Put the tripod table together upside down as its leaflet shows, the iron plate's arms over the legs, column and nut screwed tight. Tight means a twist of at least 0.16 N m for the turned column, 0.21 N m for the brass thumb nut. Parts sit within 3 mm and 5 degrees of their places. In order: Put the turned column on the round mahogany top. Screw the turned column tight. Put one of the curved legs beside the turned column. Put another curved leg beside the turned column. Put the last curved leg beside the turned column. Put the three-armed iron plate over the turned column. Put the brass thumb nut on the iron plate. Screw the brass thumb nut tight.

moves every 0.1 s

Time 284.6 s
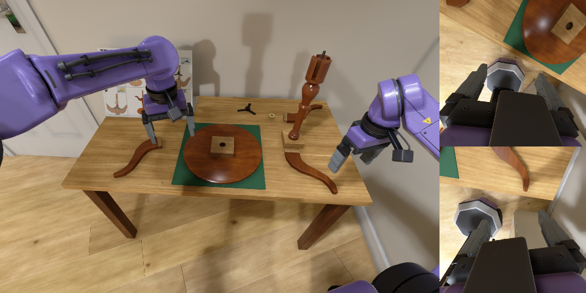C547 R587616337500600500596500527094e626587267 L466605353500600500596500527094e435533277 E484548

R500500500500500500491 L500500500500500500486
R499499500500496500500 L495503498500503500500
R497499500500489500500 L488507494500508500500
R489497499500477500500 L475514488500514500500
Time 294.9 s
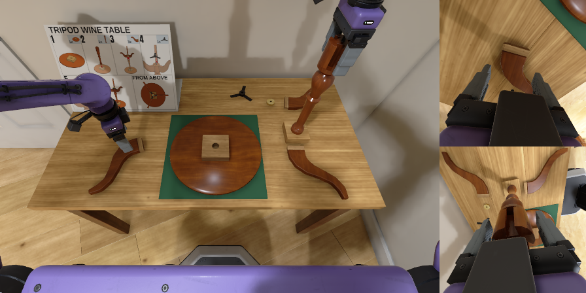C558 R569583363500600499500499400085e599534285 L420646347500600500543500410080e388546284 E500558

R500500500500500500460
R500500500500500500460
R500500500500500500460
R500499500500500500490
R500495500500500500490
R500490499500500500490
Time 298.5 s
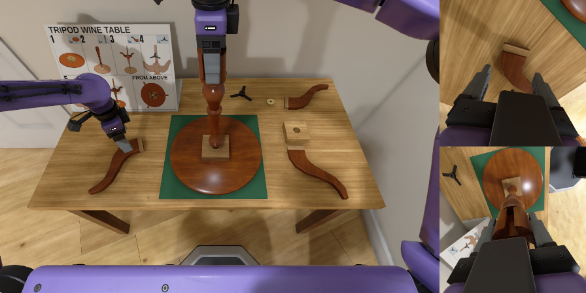C558 R495575344500600501499501400060e562526293 L421646347500600500543500410080e388546284 E500558

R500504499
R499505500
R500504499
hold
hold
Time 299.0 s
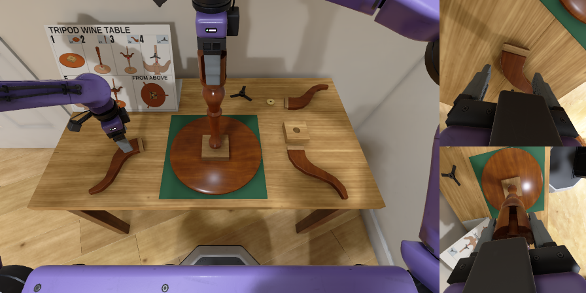C558 R495576344500600500499500400059e562526294 L421646347500600500543500410080e388546285 E500558

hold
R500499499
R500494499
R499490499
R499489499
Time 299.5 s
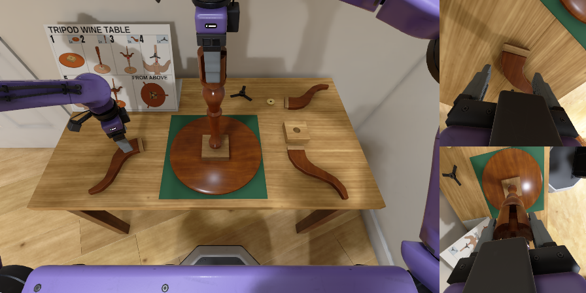C558 R495574344500600500499500400059e562525293 L420646347500600500543500410080e388546284 E500558

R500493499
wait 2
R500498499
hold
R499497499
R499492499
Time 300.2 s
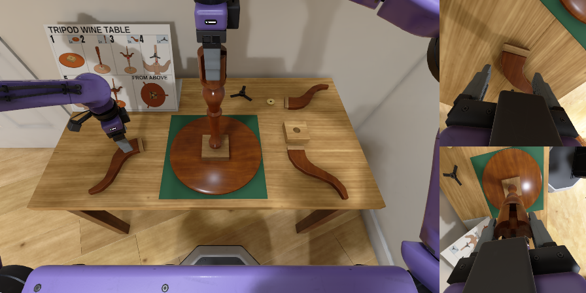C558 R495573344500600500499500400059e561525292 L420646347500600500543500410080e388546284 E500558

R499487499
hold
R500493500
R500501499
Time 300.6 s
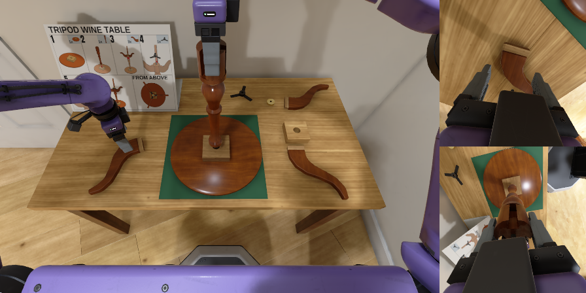C558 R495570344500600501499501400059e561524292 L421646347500600500543500410080e388546284 E500558

R501506500
R500506500
R500505500
R500503500
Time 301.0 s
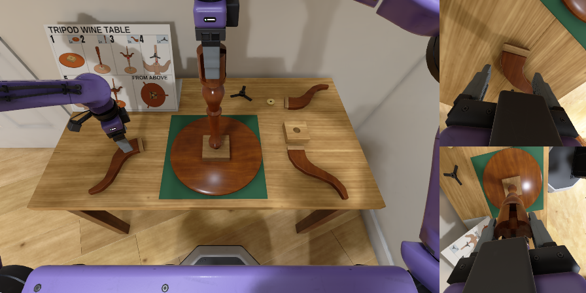C558 R495572344500600500499500400059e561525292 L421646347500600500543500410080e388546284 E500558

R500503500
hold
hold
hold
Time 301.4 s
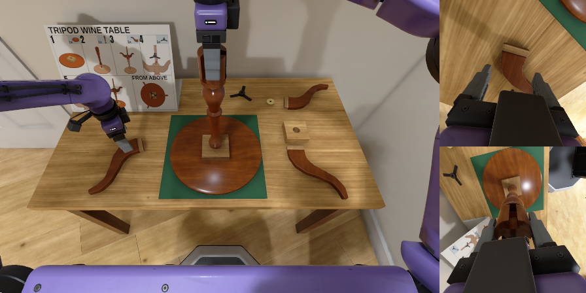C558 R495573344500600500499500400059e561525293 L420646347500600500543500410080e388546285 E500558

hold
hold
R499500499500515500500
R499501499500533500500e497496497
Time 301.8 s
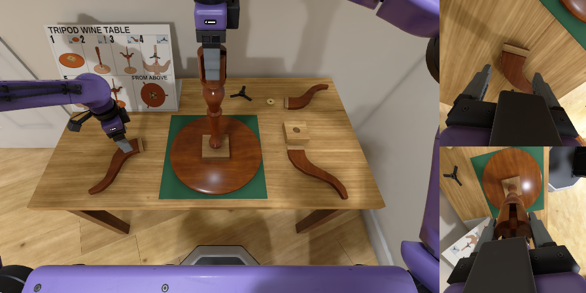C558 R495573344500600500495500400059e561525293 L420646347500600500543500410080e388546284 E500558

R498501499500551500500
R498500499500562499500
R498501499500568499500
R498501499500570500500
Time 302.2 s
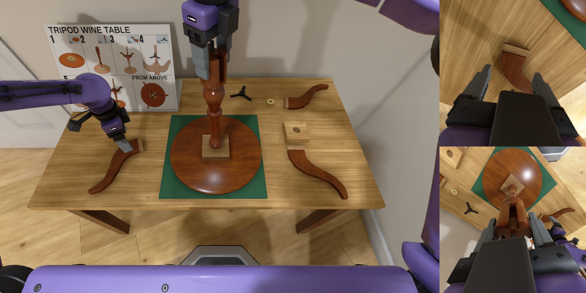C558 R495573344500600500430500429059e560524291 L420646347500600500543500410080e388546285 E500558

R498501499500571500500
R498501500500571500500
R498501500500571500500
R498501500500570500500e493495496
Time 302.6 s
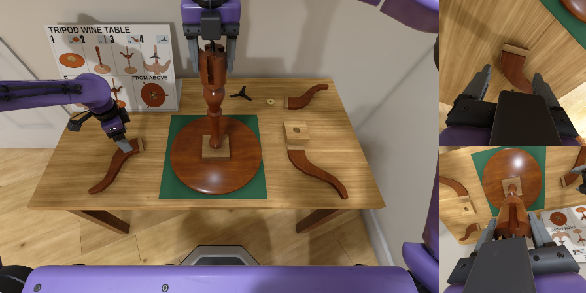C558 R495573344500600501401500510059e560523291 L420646347500600500543500410080e388546285 E500558

R498501500500570500500
R498501500500570500500
R498501500500571500500
R499501500500571500500
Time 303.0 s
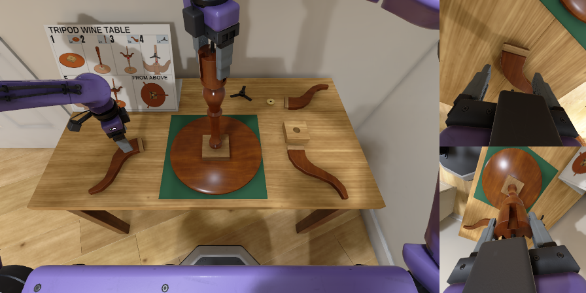C558 R495573344500600500436500577059e558521289 L420646347500600500543500410080e388546285 E500558

R499501500500571500500
R499501500500570500500
R499501500500570500500e493494493
R499501500500568500500
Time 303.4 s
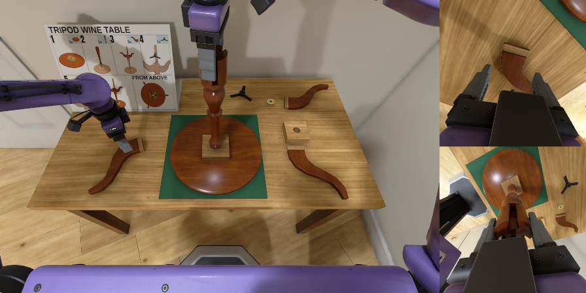C558 R495573344500600500532500595059e556519287 L420646347500600500543500410080e388546284 E500558

R499501500500561500500
R499500499500550500500
R499500499500531500500
R499500499500514500500
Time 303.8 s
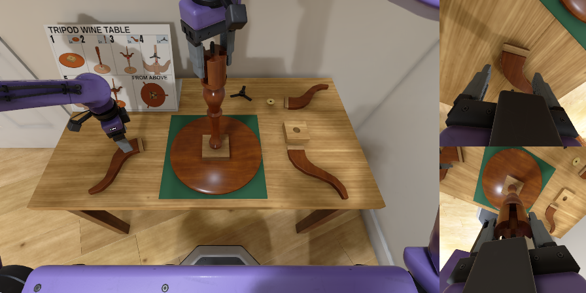C558 R495573344500600500583500556059e555518285 L420646347500600500543500410080e388546284 E500558

R499500499500504500500
hold
hold
R499501499500499500520
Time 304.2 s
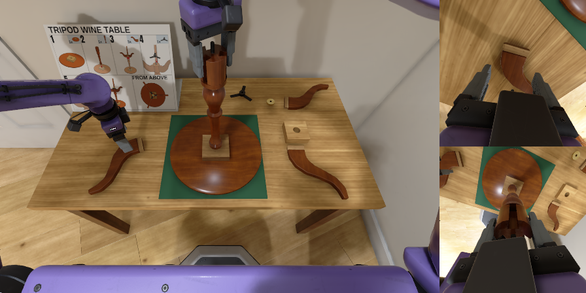C558 R495573344500600500585500553059e554518285 L420646347500600500543500410080e388546284 E500558

hold
hold
hold
R501500500500498500500
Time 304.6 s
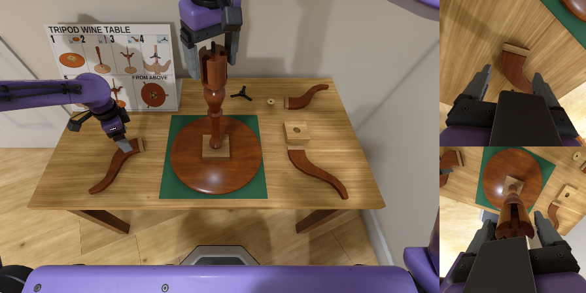C558 R495574344500600500585500553079e555518285 L421646347500600500543500410080e388546284 E500558

R500500500500488500500
R500500500500475500500
R500500500500457500500
R500500499500443500500
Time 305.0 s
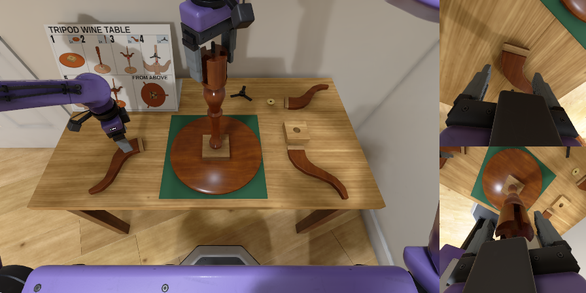C558 R495574344500600500566500575079e556519286 L421646347500600500543500410080e388546284 E500558

R500500499500435500500
R500500499500432500500
R500500500500431500500
R501500500500431499500e502503504
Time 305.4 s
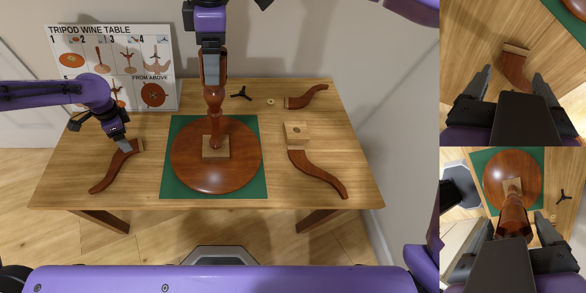C558 R495574344500600500488500599079e558521289 L421646347500600500543500410080e388546284 E500558

R500500500500432499500
R500500499500432500500
R500500500499432500500
R501500500500431500500
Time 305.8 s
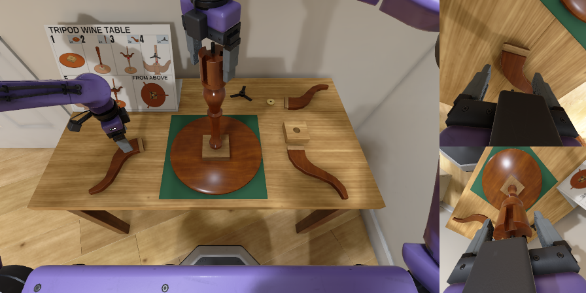C558 R495574344500600500416500555079e559522290 L421646347500600500543500410080e388546285 E500558

R500500500500432500500
R500500500500432500500
R500499500500432500500
R500499500500431500500
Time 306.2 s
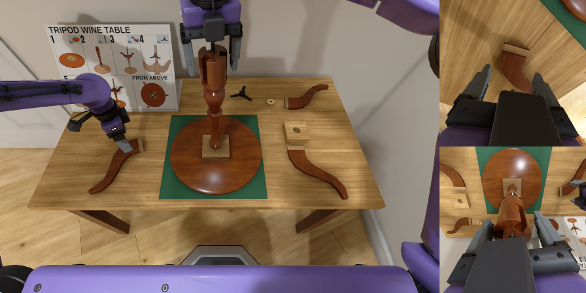C558 R495574344500600500404500471079e560524292 L421646347500600500543500410080e388546285 E500558

R500500500500431500500e501501501
R500500500499431500500
R500500500499432500500
R500500500499432500500
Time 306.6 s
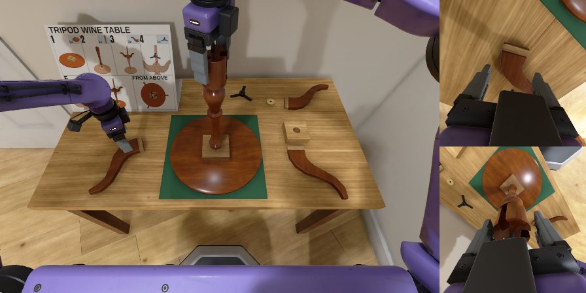C558 R495574344500600500452500412079e560525292 L421646347500600500543500410080e388546285 E500558

R501500500500432500500
R501500500500432500500
R500500499500432500500
R500500500500434500500
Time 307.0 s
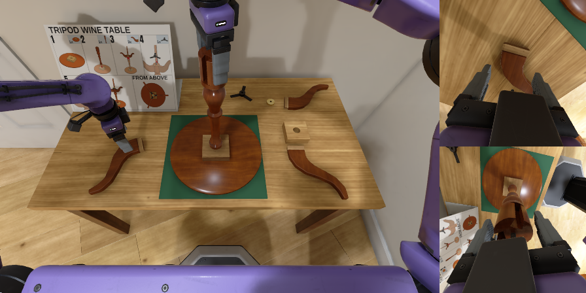C558 R495574344501600500545500411079e561526293 L421646347500600500543500410080e388546285 E500558

R500500500499444500500
R500500500499457500500
R500500500500475500500
R500500500500489500460
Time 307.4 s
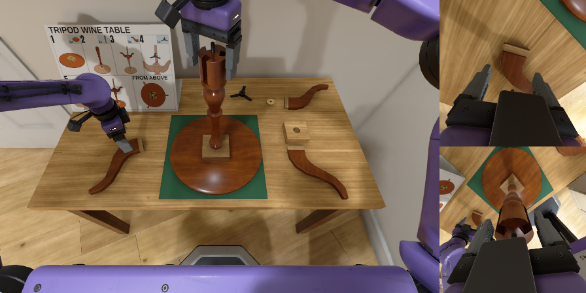C558 R495574344500600500587500451079e561527294 L421646347500600500543500410080e388546284 E500558

R500500500500498500460
R500500500500500500460
R500500500500500500490
R499499500500502500490
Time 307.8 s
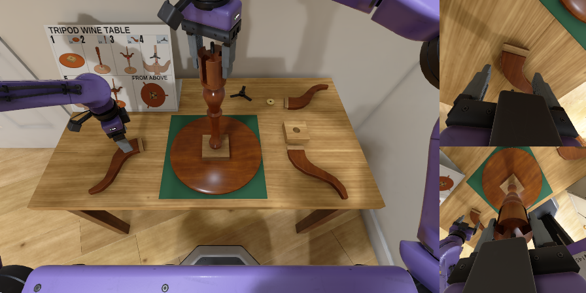C558 R495574344500600500589500453059e562527294 L420646347500600500543500410080e388546285 E500558

R499500500500512500490
R499500500500526500500
R499500500500544500500e497497497
R499500500500558500500
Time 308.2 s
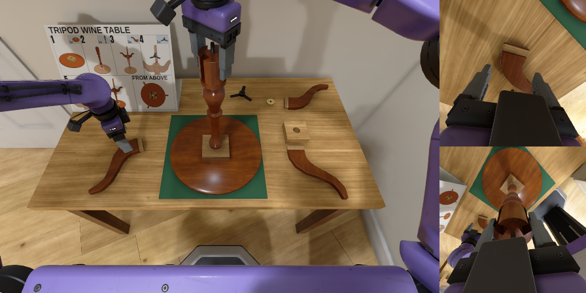C558 R495574344500600500572500430059e561526294 L420646347500600500543500410080e388546285 E500558

R500500500500566500500
R500500500500568500500
R500500500500568500500
R500500499500569500500
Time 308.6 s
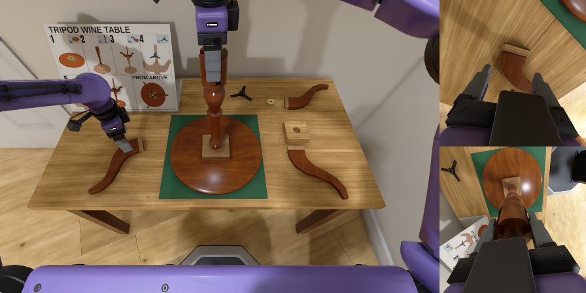C558 R495574344500600500506500400059e561525293 L421646347500600500543500410080e388546284 E500558

R500500499500569500500
R500500499500569500500
R499500499500568500500e496495496
R499500498500568500500
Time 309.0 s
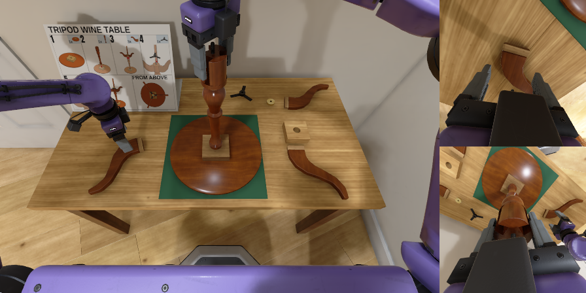C558 R495574344500600500420500440059e561524292 L420646347500600500543500410080e388546284 E500558

R499500498500569500500
R499500498500569500500
R499500498500569500500
R499500498500568500500
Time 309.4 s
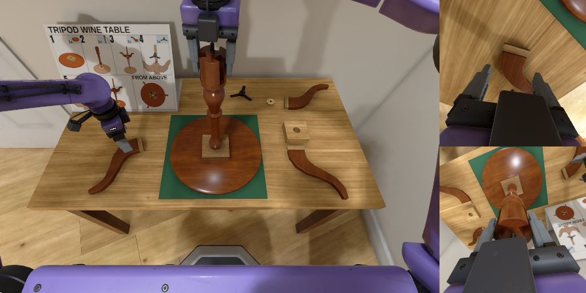C558 R495574344500600500403500524059e560523290 L420646347500600500543500410080e388546284 E500558

R498500498500568500500
R498500498500569500500e494494495
R498500499500569500500
R498500499500569500500
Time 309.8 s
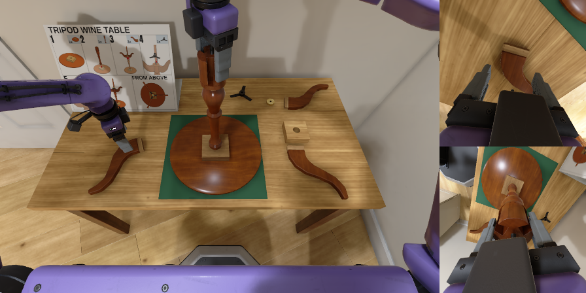C558 R495574344500600500446500584059e558521289 L420646347500600500543500410080e388546284 E500558

R498500499500568500500
R498500499500568500500
R498500499500568500500
R498500500500567500500
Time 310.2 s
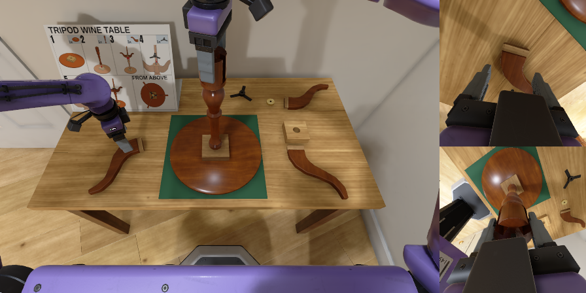C558 R495574344500600500540500591059e557520287 L420646347500600500543500410080e388546284 E500558

R498500500500557500500e492494493
R499500500500543500500
R500500501500525500500
hold
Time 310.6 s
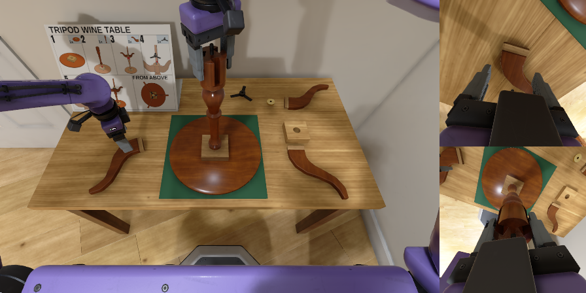C558 R495575344500600500583500556059e555518285 L421646347500600500543500410080e388546285 E500558

hold
hold
R501500501500500500520
hold
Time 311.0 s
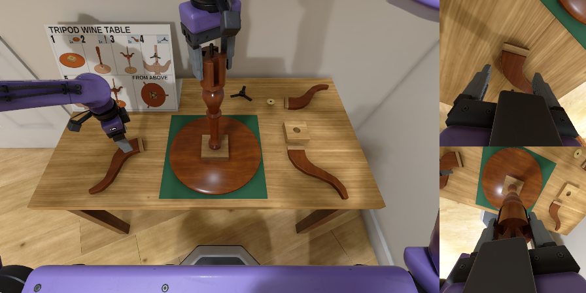C558 R495575344500600500586500551059e555518285 L421646347500600500543500410080e388546285 E500558

hold
hold
R500499499500497500500
R500499499500488500500
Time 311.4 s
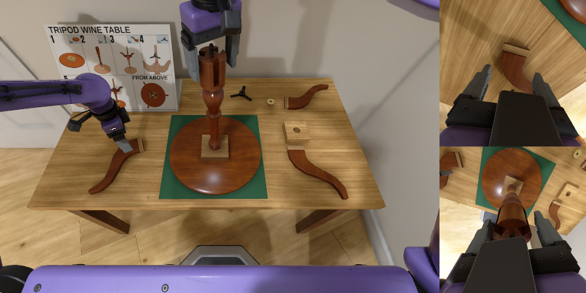C558 R495575344500600500586500552079e555518285 L421646347500600500543500410080e388546284 E500558

R500500500500475500500
R500500500500457500500
R500500500500442500500
R500500500500434499500
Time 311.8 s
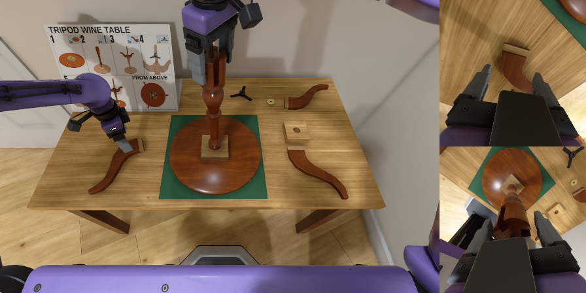C558 R495574344500600500552500585079e557519287 L421646347500600500543500410080e388546284 E500558

R500500500500432499500
R500500500500432500500
R500500500499432500500
R500500500500432500500
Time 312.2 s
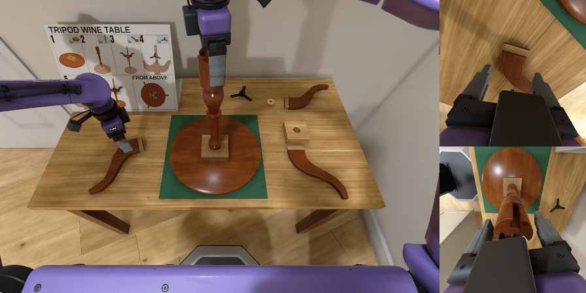C558 R495575344500600500479500598079e559521289 L421646347500600500543500410080e388546284 E500558

R500500500500432500500
R500500499500431500500
R500500500500431500500e501502502
R501500500500431500500
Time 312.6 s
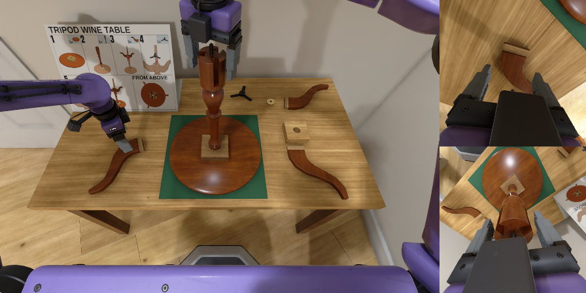C558 R495575344500600500407500536079e560523291 L421646347500600500543500410080e388546284 E500558

R500500500500432500500
R500500499500432500500
R500500500500432500500
R500500500500432500500
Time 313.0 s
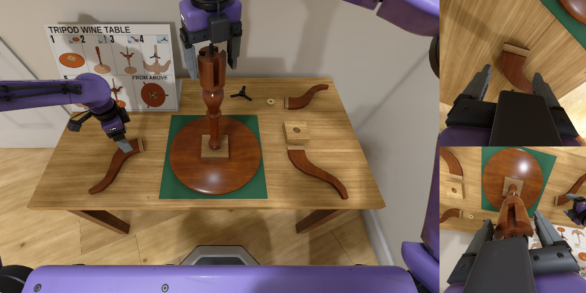C558 R495575344500600500412500452079e561524292 L421646347500600500543500410080e388546284 E500558

R500500500500432500500
R500500500500431500500
R500500500500431500500
R500500500499432500500
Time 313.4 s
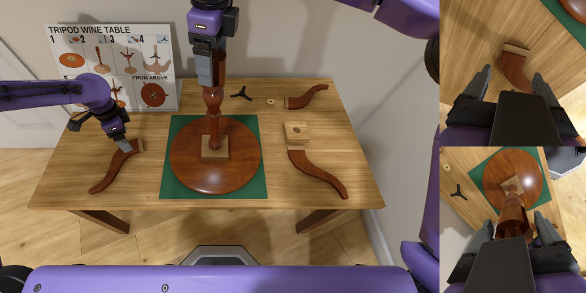C558 R495575344500600500480500402079e561526293 L421646347500600500543500410080e388546284 E500558

R500500500499432500500
R500500500500432500500
R500499500500433500500
R501499500500444500500
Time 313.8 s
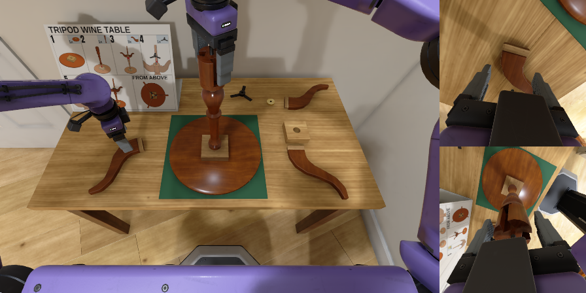C558 R495575344500600500553500415079e562527294 L421646347500600500543500410080e388546284 E500558

R501500500500458500500
R500500500500476500500
R500500500500489500460
R500500500500497500460
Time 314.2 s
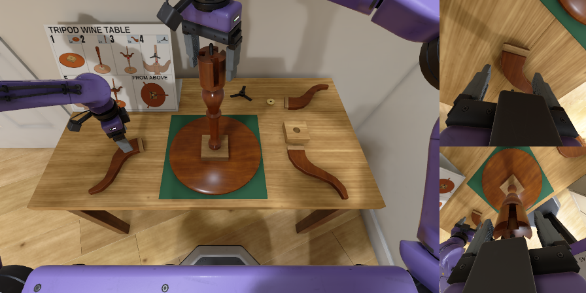C558 R495574344500600500587500451077e562527294 L421646347500600500543500410080e388546284 E500558

R500500499500500500460
R500500499500500500490
R501500499500502500490e498497498
R500500499500512500490
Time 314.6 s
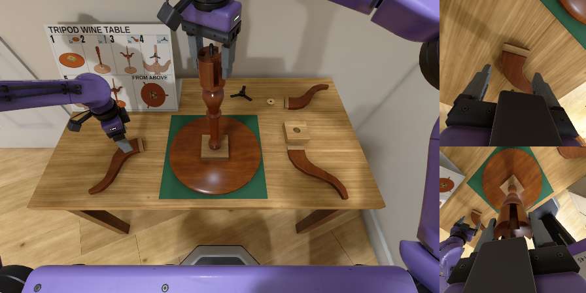C558 R495574344500600500588500452059e562527294 L421646347500600500543500410080e388546284 E500558

R500500499500526500500
R500500499500544500500
R500501499500558500500
R500501499500566500500
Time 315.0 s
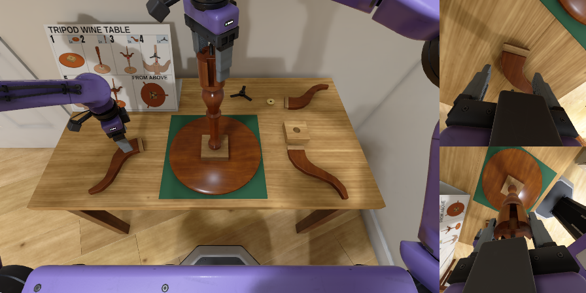C558 R495574344500600500563500422059e561526293 L420646347500600500543500410080e388546284 E500558

R500501500500568500500
R500501500500568500500
R500501500500568500500
R500501500500568500500e498495496
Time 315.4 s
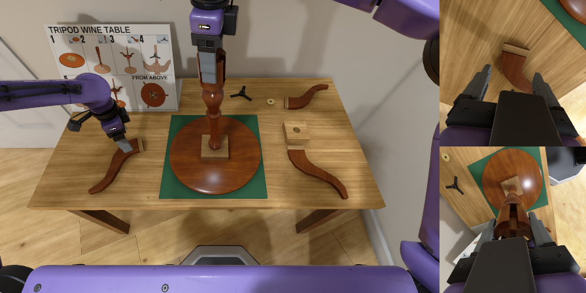C558 R495575344500600500472500404059e561526293 L421646347500600500543500410080e388546285 E500558

R500501500500568500500
R500501501500569500500
R501501501500569500500
R501501501500569500500
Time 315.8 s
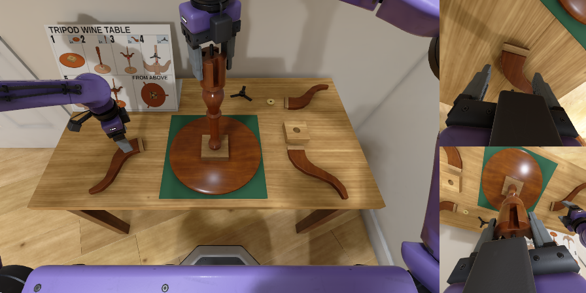C558 R495575344500600500408500460059e561524292 L421646347500600500543500410080e388546285 E500558

R501501501500568499500
R501501501500568499500
R501501501500569499500
R502501501500569499500
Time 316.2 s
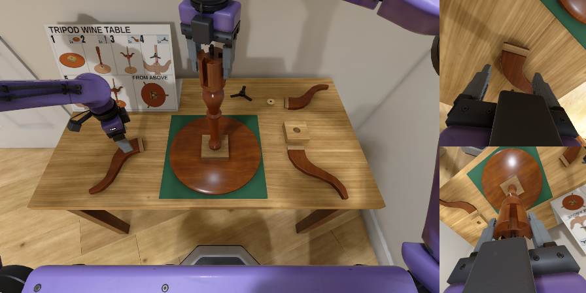C558 R495575344500600500410500545059e560523291 L421646347500600500543500410080e388546285 E500558

R502501501500569499500e495494494
R502501501500568499500
R502501500500568499500
R502501500500569499500
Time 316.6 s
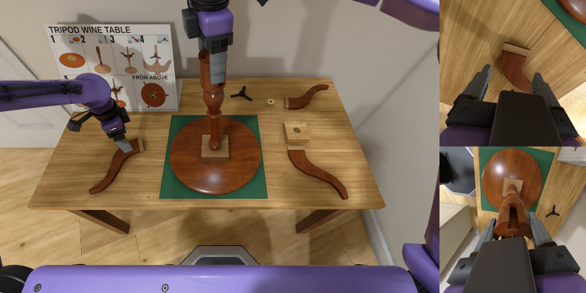C558 R495575344500600500476500597059e559521289 L421646347500600500543500410080e388546285 E500558

R502501500500569499500
R502501500500569499500
R502501500500566499500
R502501499500556500500e494494493
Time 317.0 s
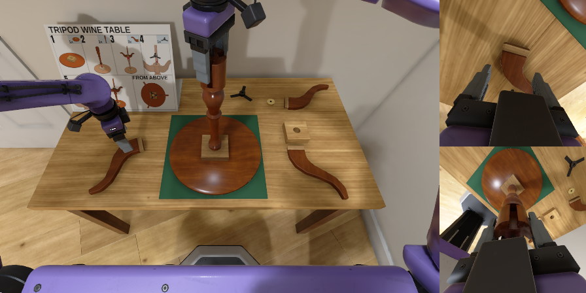C558 R495575344500600500559500581059e557520287 L421646347500600500543500410080e388546284 E500558

R502501499500543500500
R502501499500525500500
hold
hold
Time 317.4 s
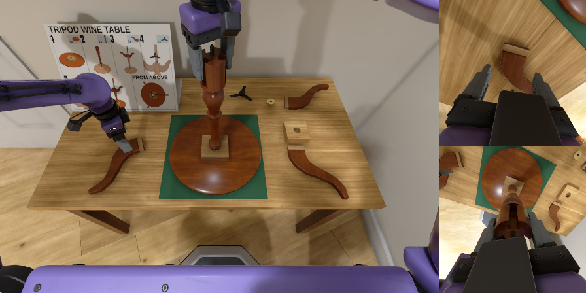C558 R495575344500600500585500552059e556518286 L421646347500600500543500410080e388546284 E500558

hold
R502500499500500500520
hold
hold
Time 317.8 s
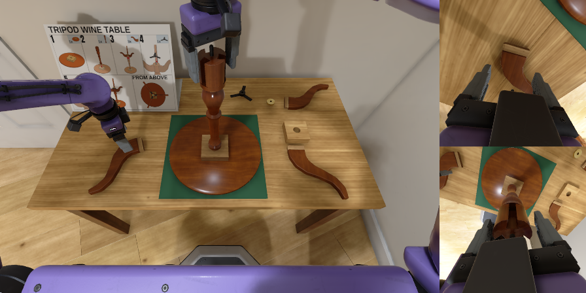C558 R495575344500600500586500551079e556518286 L420646347500600500543500410080e388546284 E500558

hold
R499500500500498499500
R499500500500488500500
R500500500500474500500
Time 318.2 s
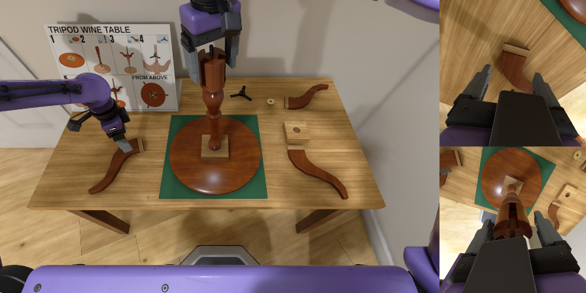C558 R495575344500600500583499555079e555518286 L421646347500600500543500410080e388546284 E500558

R501500500499457500500
R501500500499443500500
R500500500500435500500
R500500500500432500500
